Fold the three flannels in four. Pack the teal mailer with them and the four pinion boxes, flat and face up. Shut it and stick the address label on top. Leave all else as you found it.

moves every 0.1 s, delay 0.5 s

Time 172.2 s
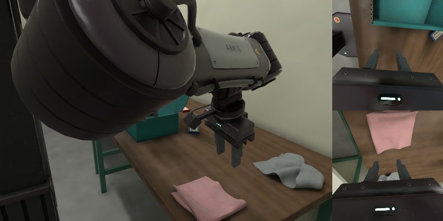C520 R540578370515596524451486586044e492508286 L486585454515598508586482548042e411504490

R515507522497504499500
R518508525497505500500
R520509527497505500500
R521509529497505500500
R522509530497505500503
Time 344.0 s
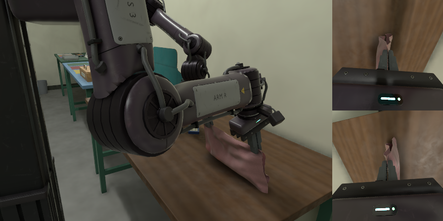C520 R565585391532593518418537457003e492528312 L540585436532593517582464545002e485484483

R491513494503500495500 L491513494503500495500
R490513495503500495500e498496490 L490513495503500495500
R490513495503500495500 L490513495503500495500
R490513495503500495500 L491513495503501495500
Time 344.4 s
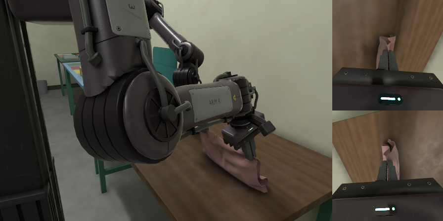C520 R561589389536591520419541457003e491526304 L536589434536591520579458544002e484487483

R490514494503500495500 L490514494503501495500
R490515494503500494500 L489514494503500494500
R489515494503500493500 L488515493503500493500
R488516493504500493500 L487516493504500493500
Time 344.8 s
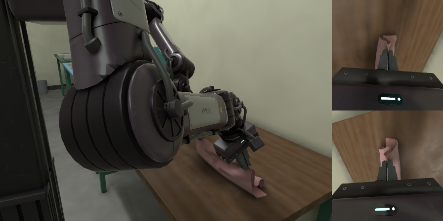C520 R558595386543587524423549460003e491523297 L532595432543587524576451542002e484490480

R487516493505500493500 L487517493504500493500
R487515493504500492500 L488516493504500493500
R488513494503500493500 L488513494504500493500
R490510495503500495500 L491509496503500495500
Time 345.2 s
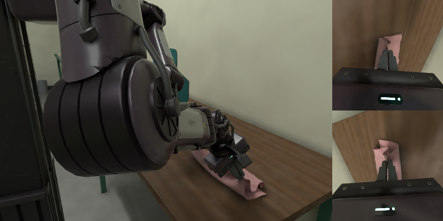C520 R553602384550582528427557462003e490522294 L528602429550582528572443540002e486493476

R494507497502500497506 L494506497502500497510
R496503499501500498500 L496503498501500498506
R498500500500500499511 L497501499500500500511
R498498500 L498498500
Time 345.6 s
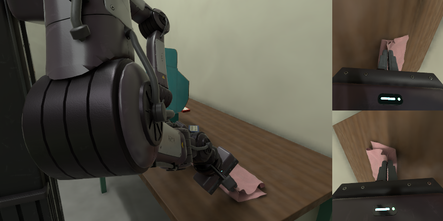C520 R548609381559574533434567466003e487522293 L523609426559574532565433536002e490498467

R498497500500500500512 L498497500500500500518
R498497500
R498496499500500500503 L498497499500500500503
R497494498500500501500 L497493498
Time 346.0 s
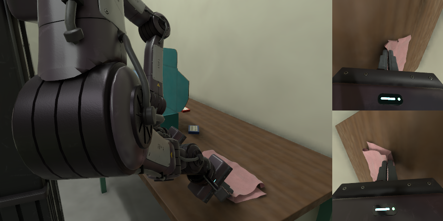C520 R546612380562571534437571467003e485522293 L520612425562571534562429534002e490501461

R495491497499500501504 L495490498499500501504
R493488496498500502500 L493488497498500502500
R492485496498500503503 L492486496498500503503
R493484497498500504500 L493485496498500504500
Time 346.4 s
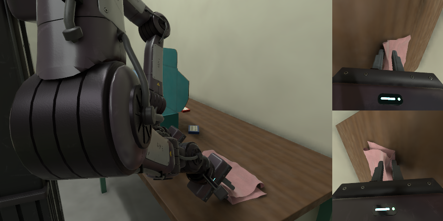C520 R546611380562571534437571467023e485522293 L520611425562571534562430534023e490501462

R494485498498500505503 L495485498497500505504
R498486498497500505500 L499485499496498505500
R502486500496500506504 L502486500495497505504e485498517
R506486501496500508500 L507487502494496506500e481500518
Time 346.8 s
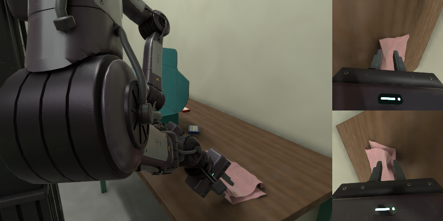C520 R543606378560573533435568466030e484521290 L518606424560573533564432535030e490499465

R509485502495501509503 L512485503493495507505
R511485502494501510500 L515485504492494508500
R512485503494500511503 L516485504491494508504
R513485502494500511500 L517486505491493508500
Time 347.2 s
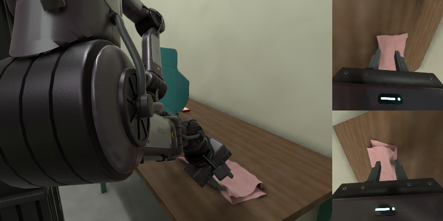C520 R542600377554579530430561463037e485518286 L517600423553579530568439540038e486497472

R513486501494500510504 L518486506492493509504
R512488501495500510500 L518487505492494508500
R511489501495501509503 L516489504493495507504
R509491501496501507500 L512491503494496506500
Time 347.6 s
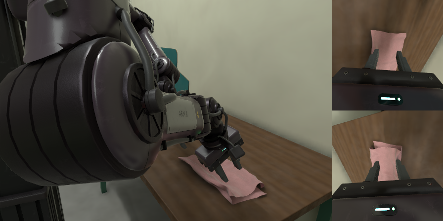C520 R546595378544587524423550460040e487518286 L521594423543587525571450550043e475499480

R506493501497500505500 L509492501495496505500
R501495500498499503500 L505494500
R499498500
L499499499
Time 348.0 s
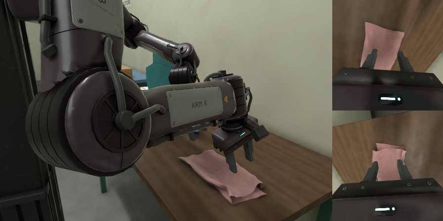C520 R553588379527595516415531457050e483525298 L530588426527595516571469564055e468505479

hold
R500499499
R500498497 L500502499499497500500
R499498494 L502504497499494501503
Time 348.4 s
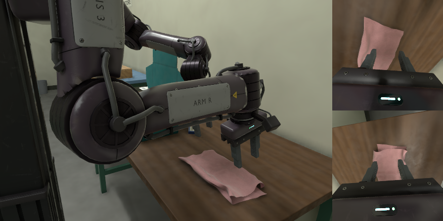C520 R555585379521597512414524456050e481528310 L534585427521597511570477568055e470506476

R499498491 L503506495498492501500
R500497488 L503507494498491500504
R500496486 L503508493497489501500
R500496485 L504509492497487501500
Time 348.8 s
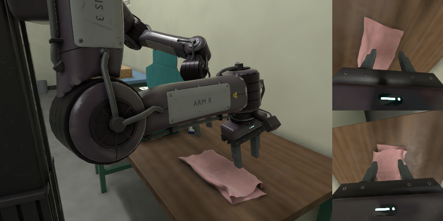C520 R555586379521597512414524456050e481528310 L534585427521597512570477568055e471506476

R499496485 L505510492497486501500
R500496484 L506510492496486501500
R500497483 L506510491496486501500
R500496484 L505511491496485501504
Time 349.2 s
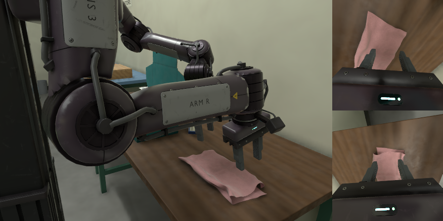C520 R555584374521597512414524456050e478528310 L536589424518598511560480578059e472508473

R500496484 L505511491496485501500e506503488
R500496485 L505510492497485501505
R500496487 L505509492497485501500
R499497488 L504509492496486500500
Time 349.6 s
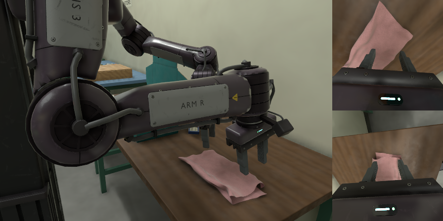C520 R555583367521597512414524456050e474528310 L538593421514599509542486590059e473511467

R499497491 L503508493497486501500
R499497493 L503508493498485501500
L504508492498483501500
L503508493498482502500
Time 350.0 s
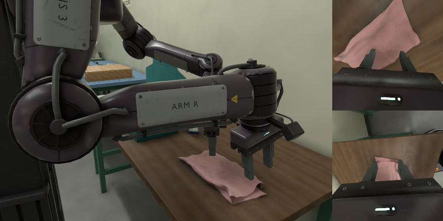C520 R556581361521597512414524456050e470528311 L541599417510599507520491598060e475513461

L503507493498483502500
L503507493498484501500
L503507493498485501500
R499499500 L502507495498486501500
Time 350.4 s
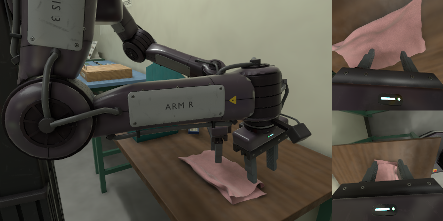C520 R556580357521597512414524456050e467528313 L543603414507600504497496600064e476515455

L501507496498489500500
L500508498499492500500
L499508499499494501500
L499508500499496501500
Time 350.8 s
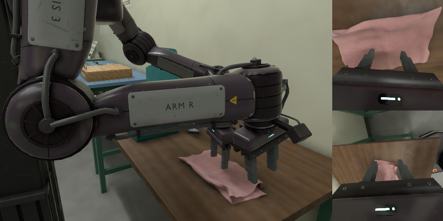C520 R556581357521597512414524456050e467528313 L545606410503600503471498596064e477517449

L499508500500497500500
L499508500500498500500
L499508500499498500500
L499506501
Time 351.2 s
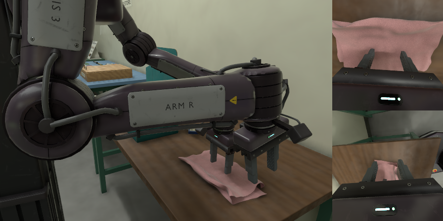C520 R556580357521597512414524456050e467528313 L546610408501600501457500590064e478518445

hold
hold
R499500500 L498501501500500500493
hold
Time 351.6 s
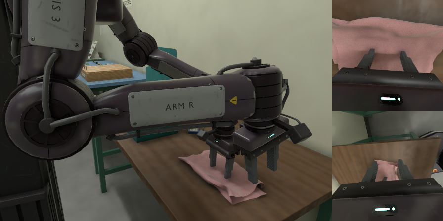C520 R556580357521597512414524456050e467528313 L546614408500600500453500588064e479518443

hold
L498500501500500500504
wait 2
L499500500500500500495
hold
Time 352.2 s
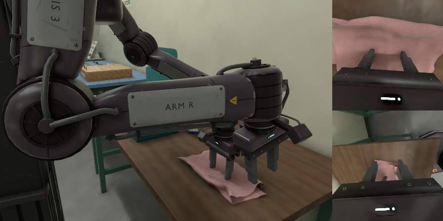C520 R556581356521597512414524456050e467528313 L546615408500600500452500588064e479517442

L498500500500500500494
hold
hold
L499500501500500500494
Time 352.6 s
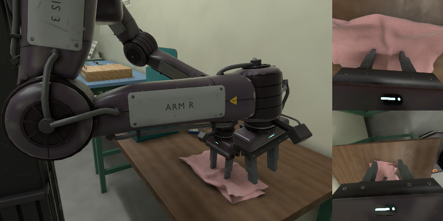C520 R556581356521597512414524456050e467528313 L546615409500600500452500588057e479517442

hold
hold
hold
L499500500500500500494
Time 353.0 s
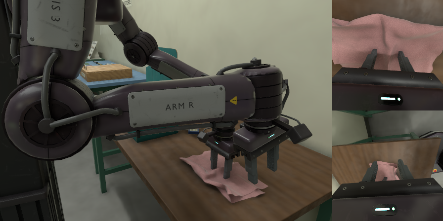C520 R556581356521597512414524456050e467528313 L546615408500600500452500588052e479517442

hold
hold
hold
L498500500500500500494
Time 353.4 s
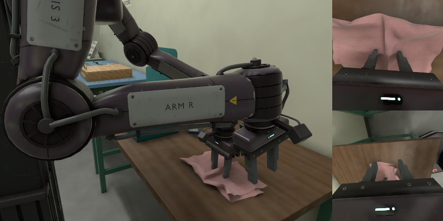C520 R556581356521597512414524456050e467528313 L546615409500600500452500588046e480517442

hold
hold
hold
L498500501500500500494
hold
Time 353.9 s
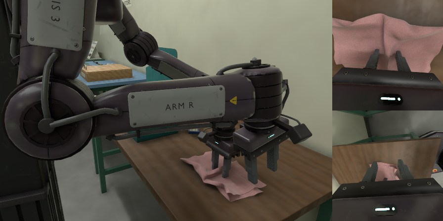C520 R556581356521597512414524456050e467528313 L546615408500600500452500588035e480517442

hold
L499501500
L499500500500500500494
hold
hold
